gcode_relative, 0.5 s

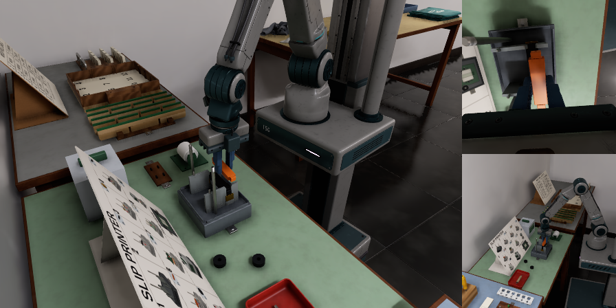R 466 82 140, -1 -9 -100, -99 12 0, 21. Base. Camera 853 616 610, -51 -66 -55, -78 62 -2

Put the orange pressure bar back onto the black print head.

G91 G1 X4.3 Y-7.4 Z-8.1 A0.0 B0.0 C0.0 S0.0
